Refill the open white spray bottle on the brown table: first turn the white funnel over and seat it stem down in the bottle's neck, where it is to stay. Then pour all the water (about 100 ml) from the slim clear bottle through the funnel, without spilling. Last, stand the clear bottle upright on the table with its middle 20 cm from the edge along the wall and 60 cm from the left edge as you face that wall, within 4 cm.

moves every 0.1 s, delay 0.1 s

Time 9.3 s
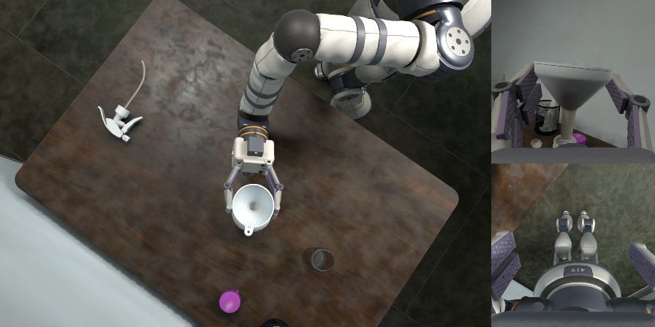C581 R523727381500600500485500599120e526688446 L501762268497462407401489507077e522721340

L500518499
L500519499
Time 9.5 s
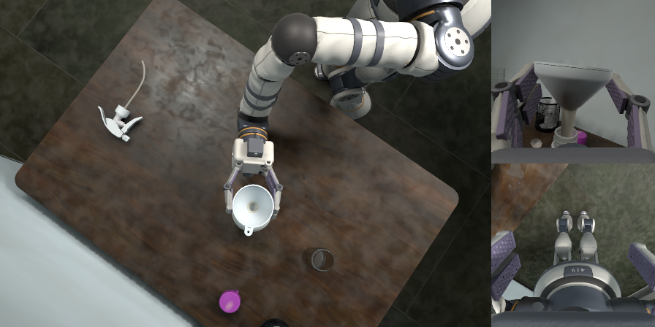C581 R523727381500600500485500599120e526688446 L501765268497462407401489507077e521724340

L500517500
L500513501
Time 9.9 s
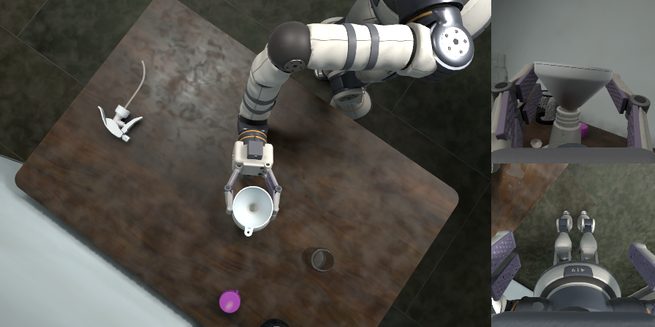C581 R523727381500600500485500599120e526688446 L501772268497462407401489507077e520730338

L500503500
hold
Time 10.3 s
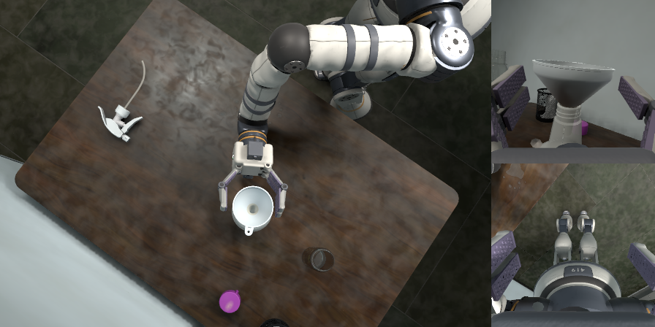C581 R523727381500600500485500599120e526688446 L501772268498463407401489507104e520731338

hold
hold
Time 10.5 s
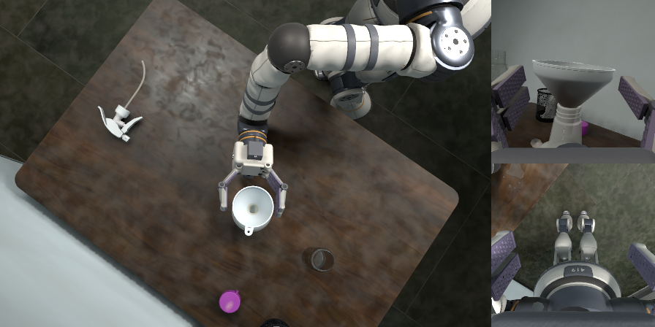C581 R523727381500600500485500599120e526688446 L502772268497463407401489507103e520730338

L500497504
L500492509
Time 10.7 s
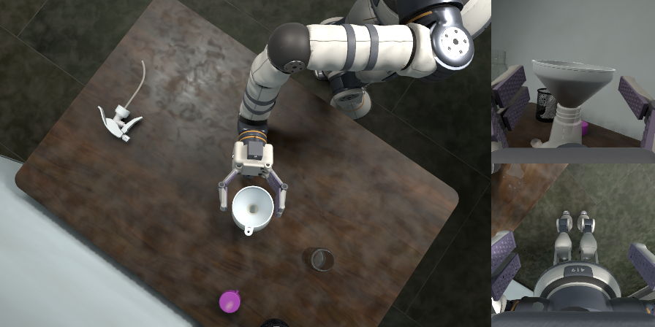C581 R523727381500600500485500599120e526688446 L502772268497463407401489507103e520730338

L501480516
L503467519500500500480
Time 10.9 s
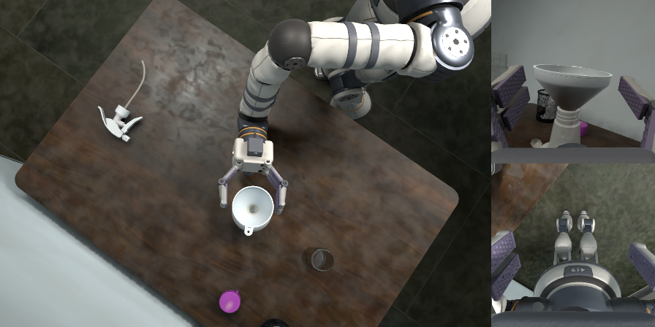C581 R523727381500600500485500599120e526688446 L502770270497463407401489507103e520729339

L508454513
L514450503501499500500
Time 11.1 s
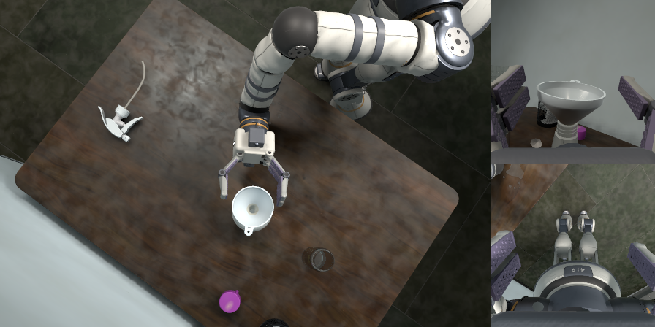C581 R523727381500600500485500599120e526688446 L503760274497464407401489508103e523718344

L526459490508498498500
L537477483516496495500
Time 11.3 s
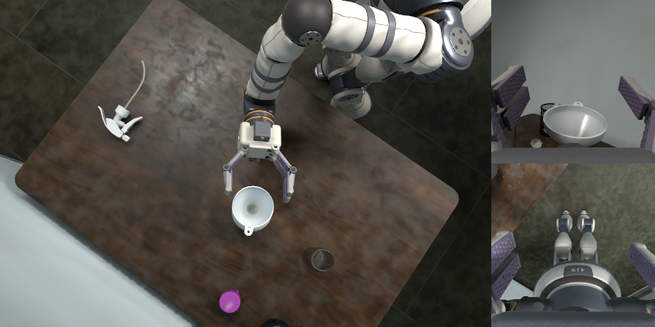C581 R523727381500600500485500599120e526688446 L507751273497467406401490507100e528707344

L544502483522495493500
L546522485525495493500
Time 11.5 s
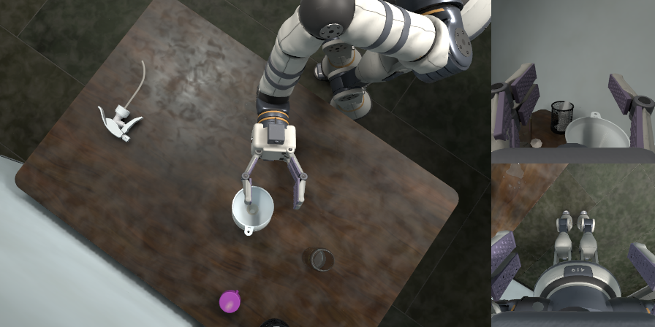C581 R523727381500600500485500599120e526688446 L514749270498477403400493504083e531702343

L544537487521496495500
L539542487515497496500
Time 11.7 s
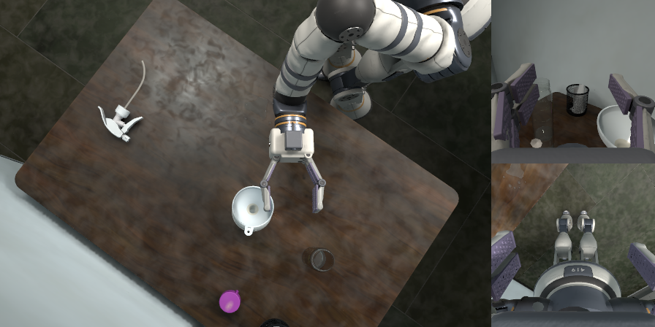C581 R523727381500600500485500599120e526688446 L523755267500494400400497501083e537695339

L533542482508498498500
L527536478
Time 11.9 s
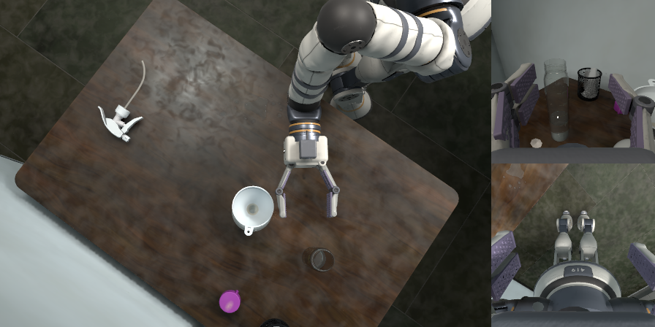C581 R523727381500600500485500599120e526688446 L530764265501503400400500499083e537695334

L518524478
L508511483
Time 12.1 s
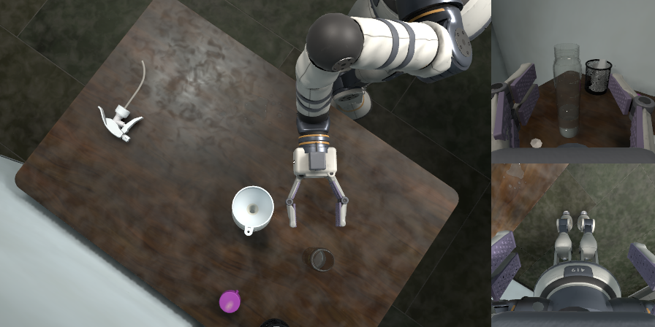C581 R523727381500600500485500599120e526688446 L535770260501504400400500499083e534700329

L502503491
hold
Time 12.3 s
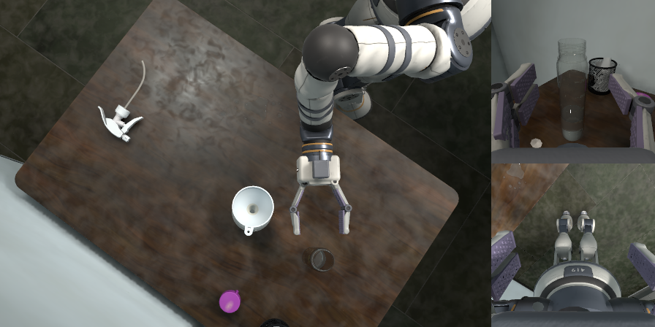C581 R523727381500600500485500599120e526688446 L536772257501504400400500499083e532703325

hold
L500507494
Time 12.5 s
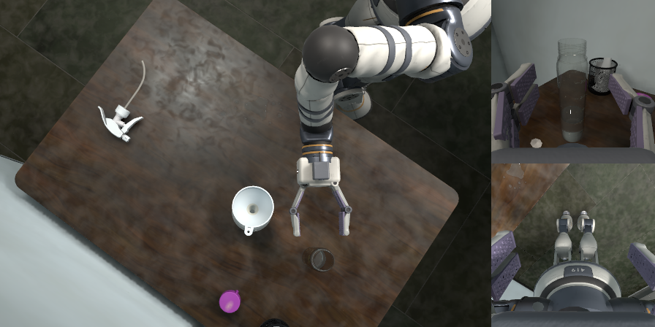C581 R523727381500600500485500599120e526688446 L536772257501504400400500499083e532703325

L501515487
L502521478
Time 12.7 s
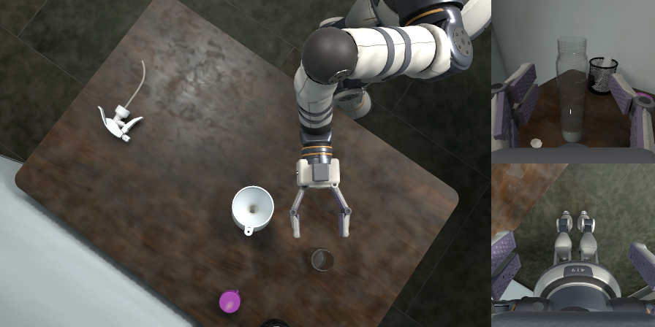C581 R523727381500600500485500599120e526688446 L536774255502504400400500498083e532704325

L501521472
L501517470
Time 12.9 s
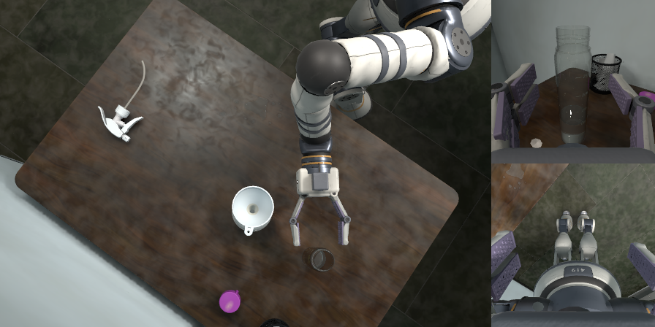C581 R523727381500600500485500599120e526688446 L537779249502504400400500498083e530711319

L501510473
L501505480
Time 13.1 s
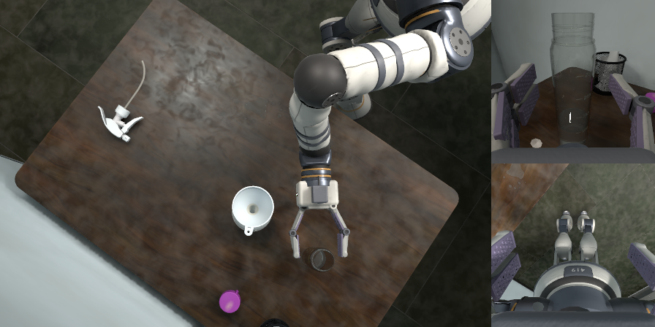C581 R523727381500600500485500599120e526688446 L537781244502504400400500498083e529713317

L500502487
L500500493
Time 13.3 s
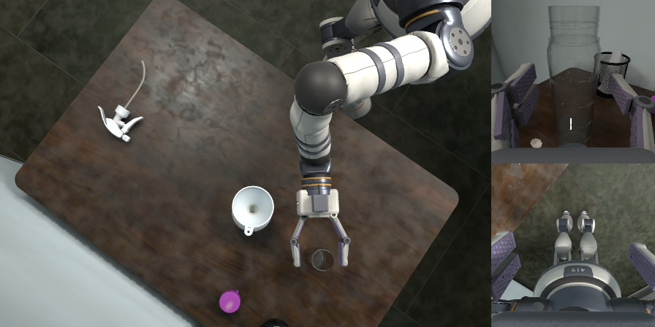C581 R523727381500600500485500599120e526688446 L537782240502504400400500498083e530715314

hold
hold
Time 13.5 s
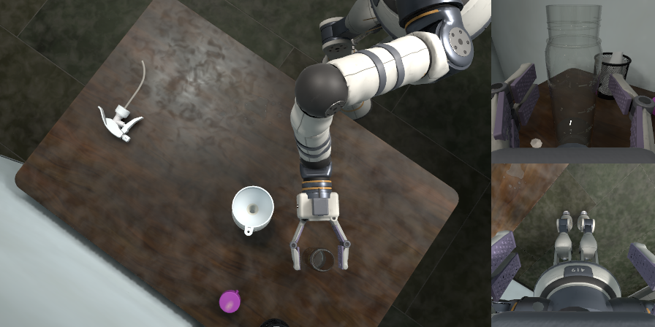C581 R523727381500600500485500599120e526688446 L537782239502504400400500498083e530714313

L500500500500500500460
L500500500500500500460
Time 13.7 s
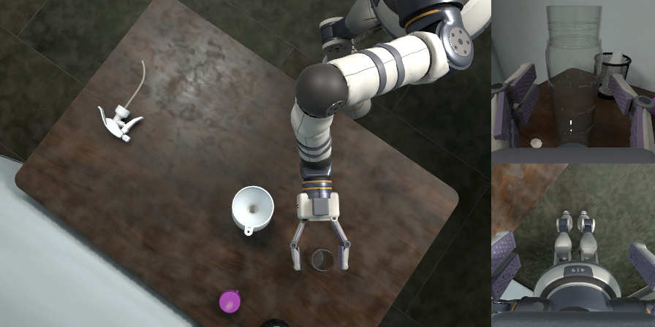C581 R523727381500600500485500599120e526688446 L537782239502504400400500498083e530714313

L500500500500500500460
hold
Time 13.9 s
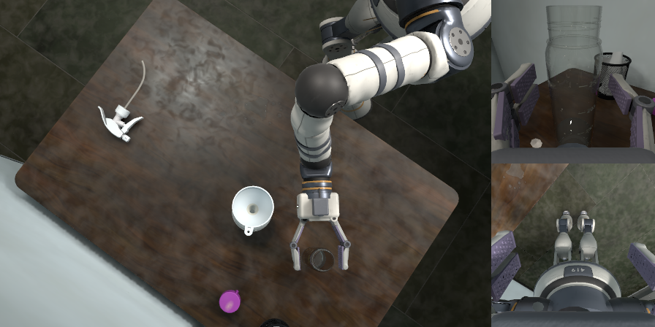C581 R523727381500600500485500599120e526688446 L537782239502504400400500498082e530714313

L500500500500500500460
L500500500500500500471
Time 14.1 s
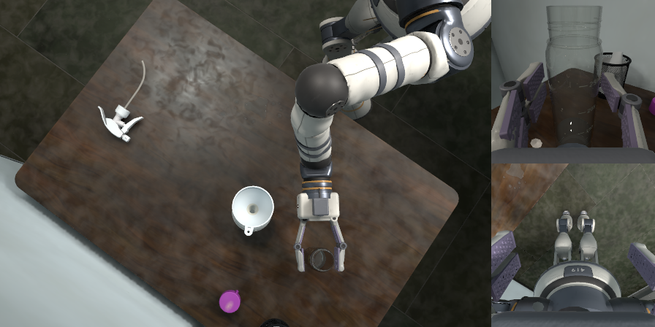C581 R523727381500600500485500599120e526688446 L537782239502504400400500498054e530714313

hold
hold
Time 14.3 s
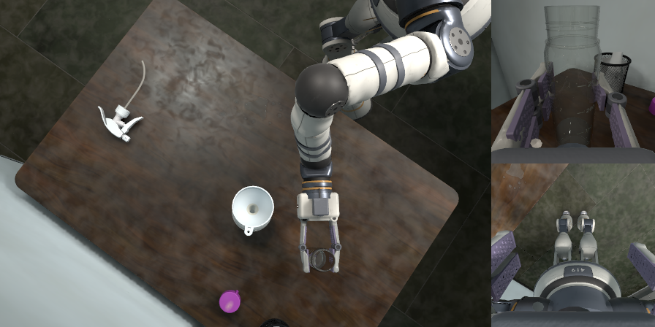C581 R523727381500600500485500599120e526688446 L537782239502504400400500498045e530714313

hold
L500500500500500500490
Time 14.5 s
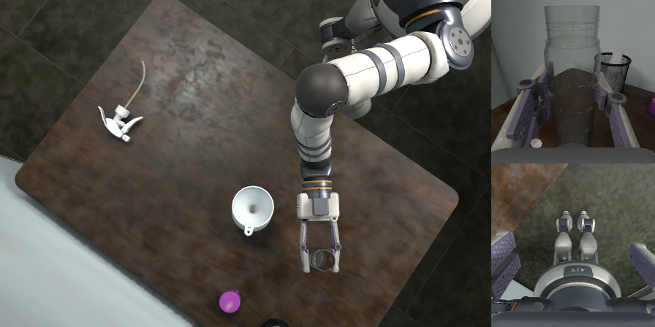C581 R523727381500600500485500599120e526688446 L537782239502504400400500498044e530714313

hold
hold
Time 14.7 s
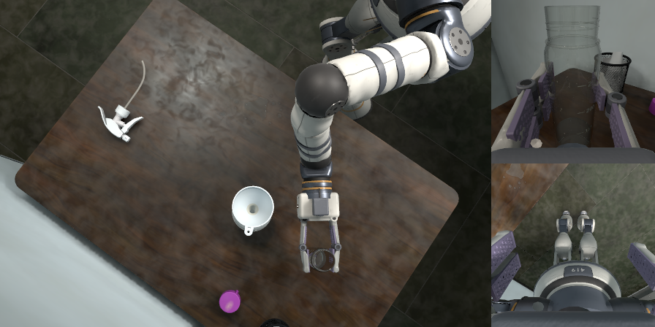C581 R523727381500600500485500599120e526688446 L537782239502504400400500498044e530714313

L500497500
L498491499500501500500
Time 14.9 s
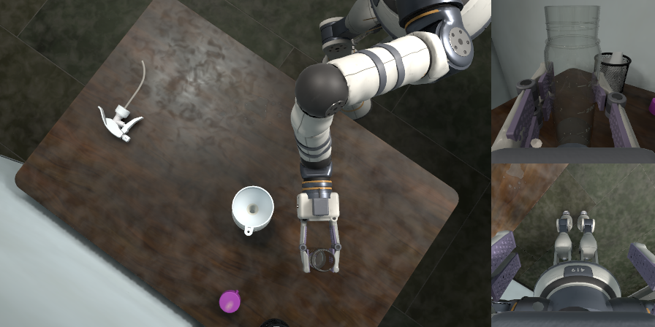C581 R523727381500600500485500599120e526688446 L537782239502504400400500498044e530714313

L493480496500504500500
L488471493500508500500
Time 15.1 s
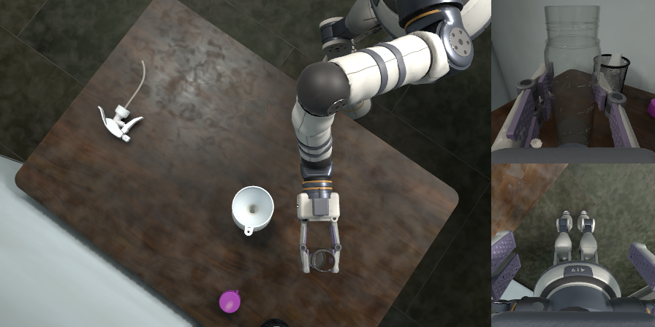C581 R523727381500600500485500599120e526688446 L537780239501504400400500499044e531713314

L483470490499515500500
L482474490498522499500
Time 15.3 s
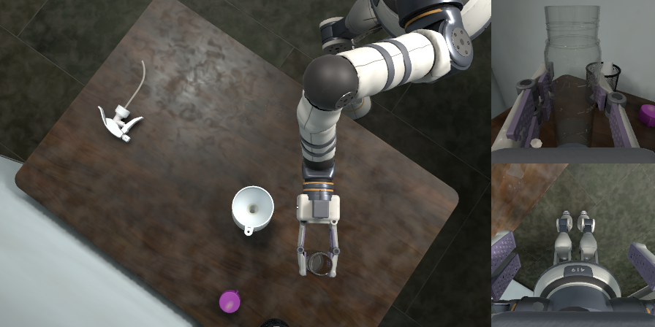C581 R523727381500600500485500599120e526688446 L533772237491504401400500509044e534706315

L483479492494523495500
L486483494489521491500
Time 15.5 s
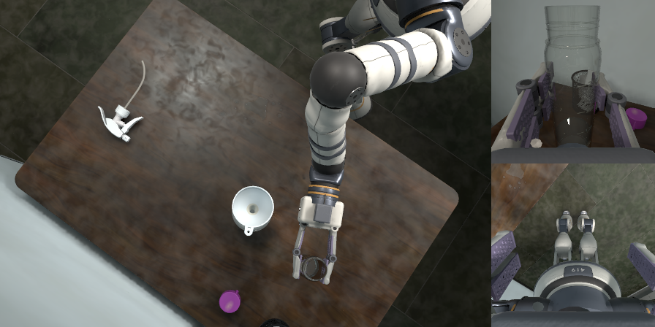C581 R523727381500600500485500599120e526688446 L529768235475502403403503525044e536704314

L488486497484517487500
L490489499482514485500
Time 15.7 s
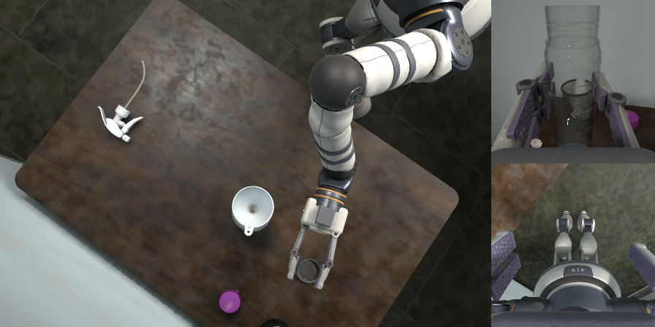C581 R523727381500600500485500599120e526688446 L527765234465497406407510534044e535705314

L491489501481513483500
L491490502482512483500
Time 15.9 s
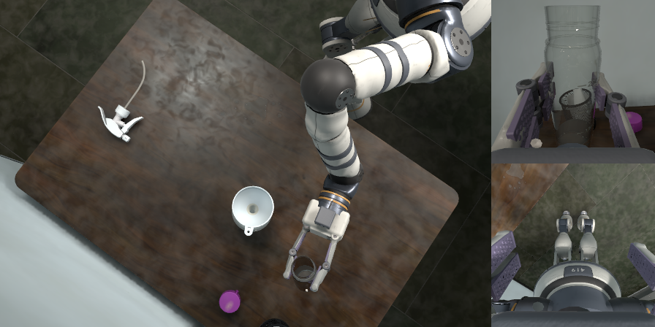C581 R523727381500600500485500599120e526688446 L525763234453488412414530542044e531713314

L492491503483512483500
L492492504483511482500
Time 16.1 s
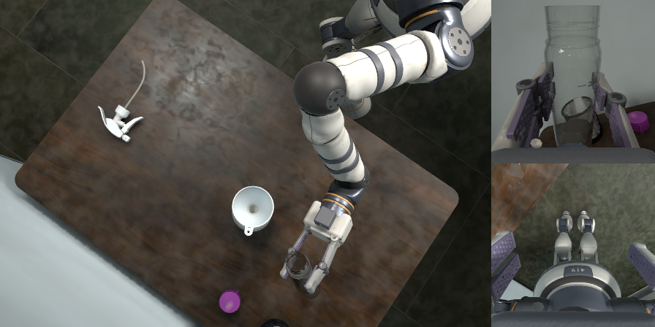C581 R523727381500600500485500599120e526688446 L523761235444484418422544544044e529717314

L492494506483510480500
L492495507484509480500
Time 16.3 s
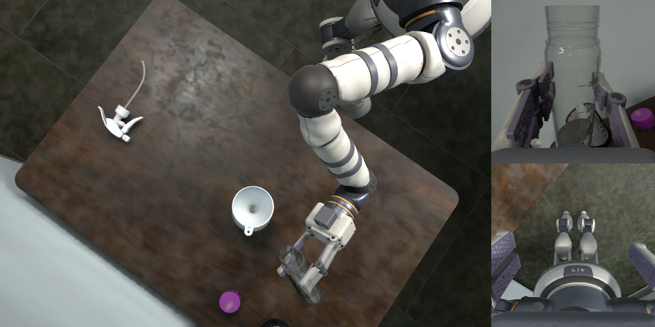C581 R523727381500600500485500599120e526688446 L522760235438483423430556544044e528719315

L491496510484508480500
L491497512483506480500
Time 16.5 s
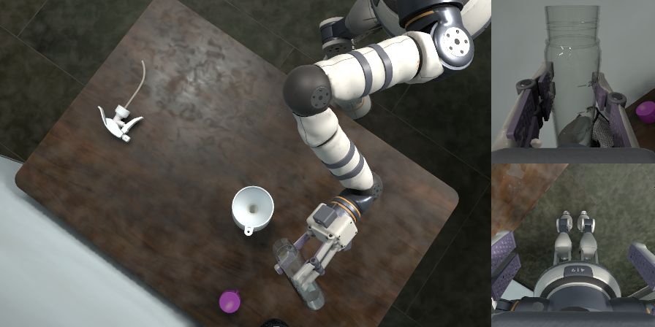C581 R523727381500600500485500599120e526688446 L520759237431485429442570541044e526724316

L489501516483504482500
L488504518484503485500
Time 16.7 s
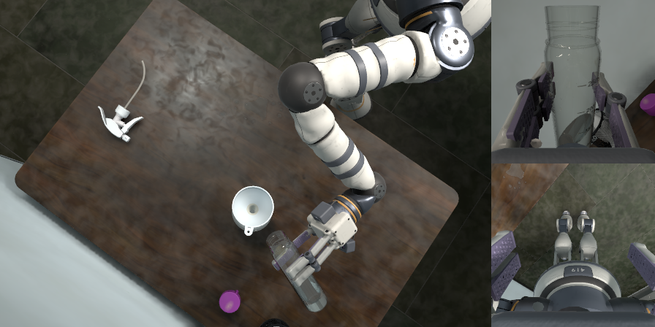C581 R523727381500600500485500599120e526688446 L518759240426487434456584532044e523729320

L489505516489502491500
L492504512
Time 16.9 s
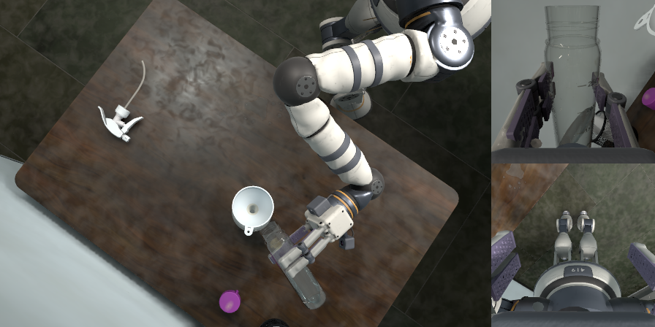C581 R523727381500600500485500599120e526688446 L516760243424487436463589526044e522731322

hold
L499501502499500500500
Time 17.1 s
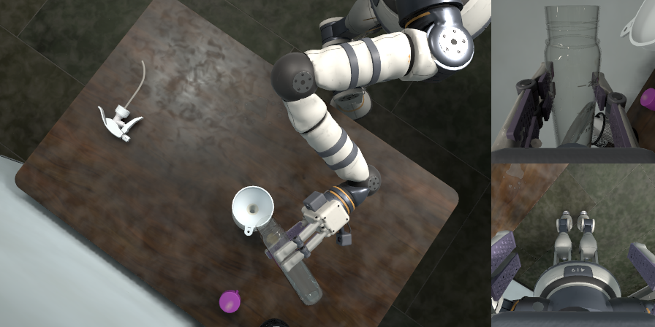C581 R523727381500600500485500599120e526688446 L515760245424487437464590525044e521732325

hold
hold
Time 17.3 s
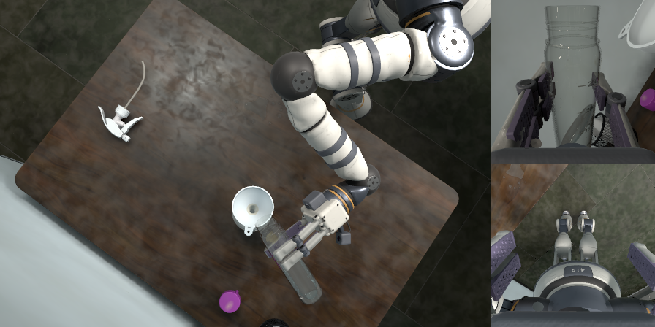C581 R523727381500600500485500599120e526688446 L515760245424486437464590524044e521732325

hold
L499498501495500497500
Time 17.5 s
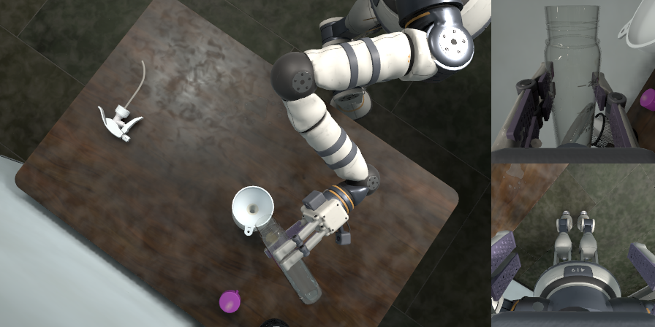C581 R523727381500600500485500599120e526688446 L515760245424486437464590524044e521733325

L498496503490500493500
L497495504488500491500
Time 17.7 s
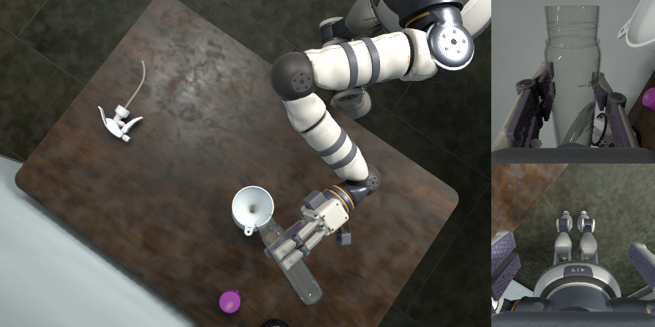C581 R523727381500600500485500599120e526688446 L514760246423486438468593518044e521734326

L497495504488500492500
L498496503489500494500
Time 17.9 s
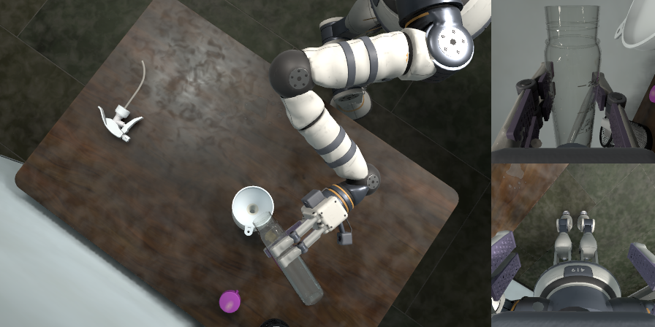C581 R523727381500600500485500599120e526688446 L514759247422485439474596511044e520736328

L498496503490500495500
L499496502492500495500
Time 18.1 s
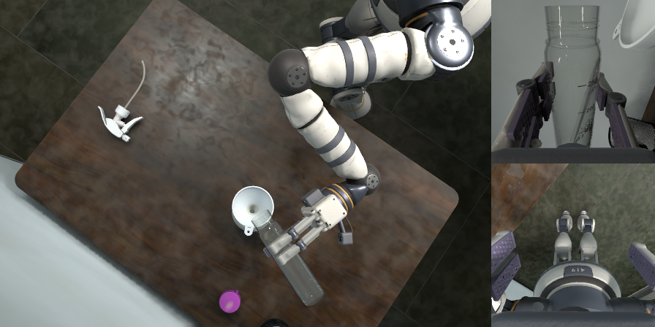C581 R523727381500600500485500599120e526688446 L513758247422484440476597505044e520737328

L500497501494500496500
L500498500496500497500
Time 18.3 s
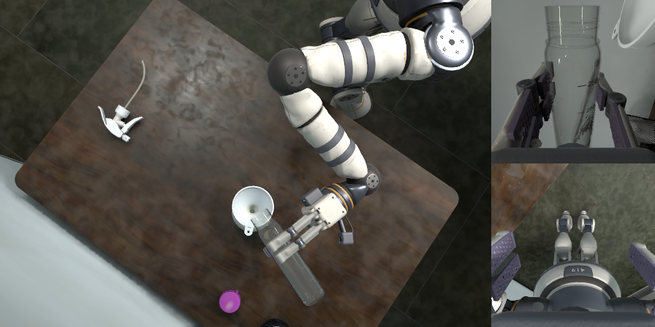C581 R523727381500600500485500599120e526688446 L513758248421484441479598500044e520738329

L500498500497500498500
L499499501498500499500
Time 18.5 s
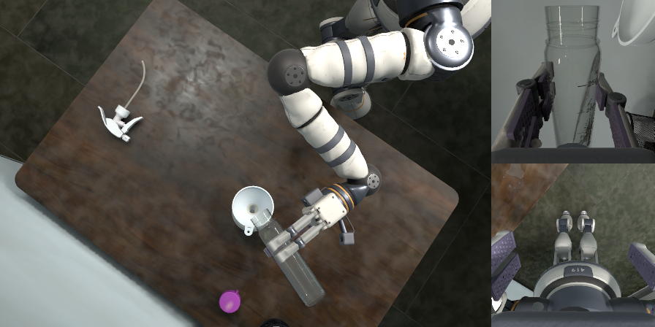C581 R523727381500600500485500599120e526688446 L513757247421484441481598498044e520739329

L500499501498500499500
hold
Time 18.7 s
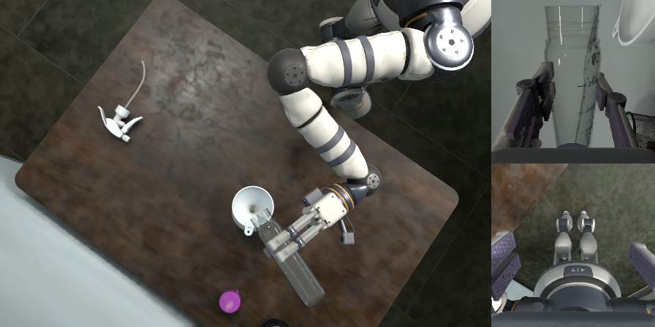C581 R523727381500600500485500599120e526688446 L513757248421483441482598497044e520739329

L500499500499500499500
L500499500499500499500
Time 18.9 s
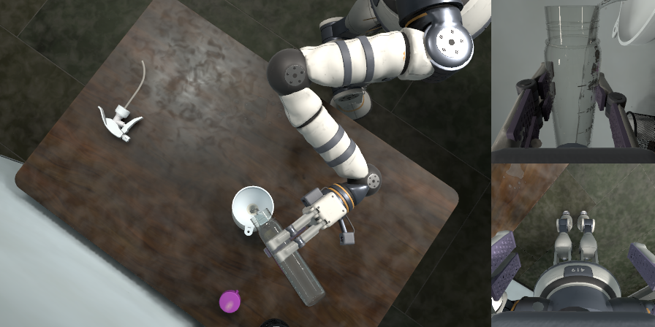C581 R523727381500600500485500599120e526688446 L513757248421483442483598496044e520739329

hold
hold
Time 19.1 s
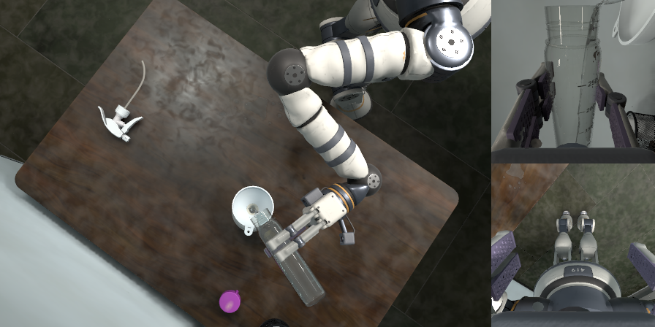C581 R523727381500600500485500599120e526688446 L513757248420484442483598495044e520739329

L499499500499500500500
hold
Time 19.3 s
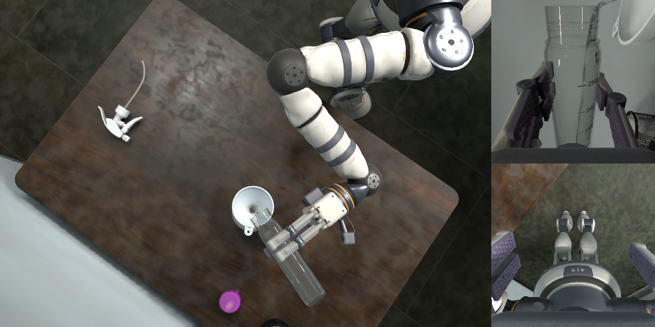C581 R523727381500600500485500599120e526688446 L513757248420483442483598495044e520739329

L500500500499500499500
hold
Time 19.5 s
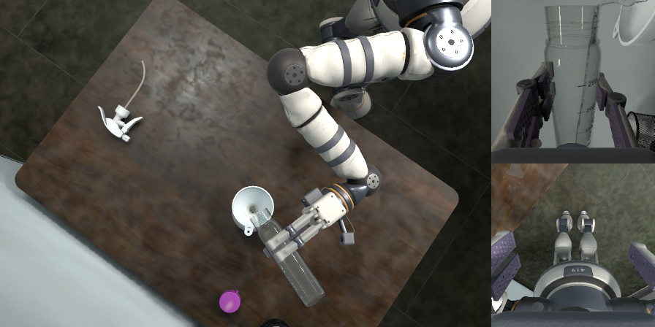C581 R523727381500600500485500599120e526688446 L513757248420483442484598494044e520739329

L500499501499500499500
hold
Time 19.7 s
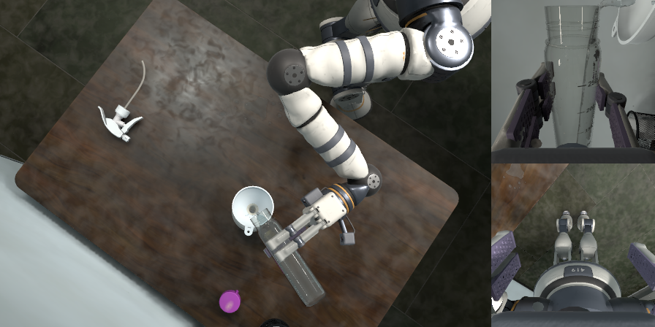C581 R523727381500600500485500599120e526688446 L513757248420484442484599494044e520740329

L500499500499500500500
L500499500499500500500
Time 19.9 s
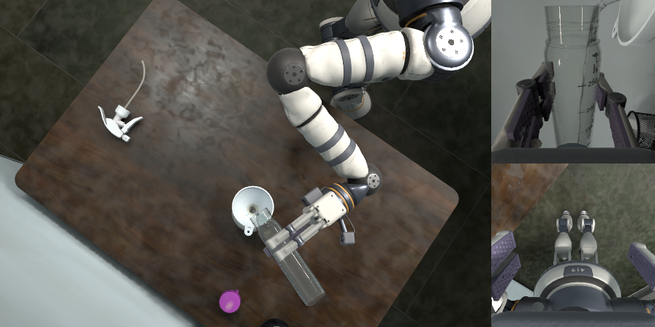C581 R523727381500600500485500599120e526688446 L513756248420483442484599493044e520740330

L500500500
L500500500499500499500
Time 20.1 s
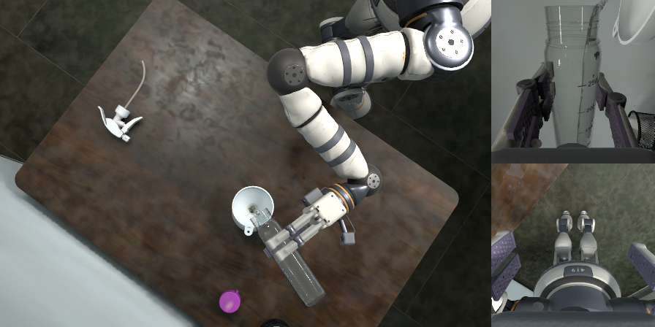C581 R523727381500600500485500599120e526688446 L513756248420483442484599493044e520740329

L500500500
L500499500
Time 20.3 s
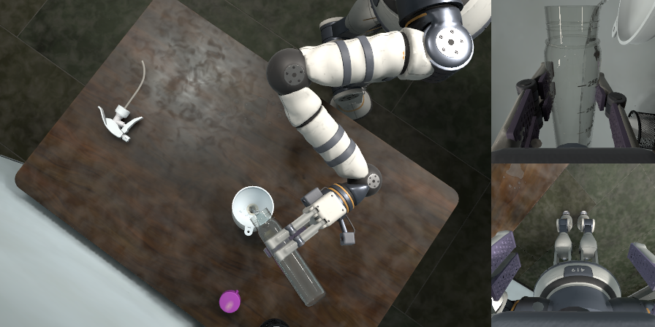C581 R523727381500600500485500599120e526688446 L513757248420483442485599492044e520740330

hold
L500499500499500500500
